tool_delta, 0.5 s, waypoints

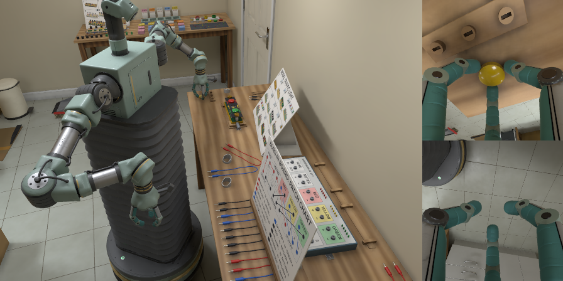R -254 908 801, -2 100 -1, -9 -1 -100, 35, tips 0 -25 147, 22 13 147, -22 13 147. L -99 1001 1871, 0 100 0, 23 0 -97, 37, tips 0 26 147, 24 -14 147, -23 -13 147. Base. Camera 1016, -2 58 81, 100 4 0

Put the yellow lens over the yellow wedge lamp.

R500501500i500500500m500500500 L500500499500500500480t500492498i489506496m512507496 B500500500
